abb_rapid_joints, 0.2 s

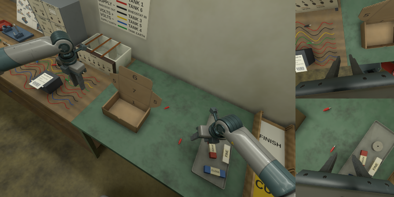R joints 107 53 -108 100 -84 74 -153, 653 -325 960, 17 9 -98, 33 -94 -2, 62. L joints 110 50 -99 90 102 -95 32, 639 361 1046, 1 0 -100, -12 -99 0, 36. Torso joints 652. Base. Camera 244 -118 1687, 59 14 -80, 36 -93 10
T_ROB_R: MoveAbsJ [107.5,52.9,-107.9,100.2,-84.3,73.7,-153.4], vmax, fine, tool0;
T_ROB_R: g_MoveTo 62.0;
T_ROB_L: MoveAbsJ [109.9,50.1,-99.4,89.9,102.2,-95.5,32.4], vmax, fine, tool0;
T_ROB_L: g_MoveTo 36.2;
Set_torso [652.3];
Set_base [0.0,0.0,0.0];

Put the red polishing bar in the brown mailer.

T_ROB_R: MoveAbsJ [106.9,58.2,-109.1,95.6,-84.5,73.5,-159.3], vmax, fine, tool0;
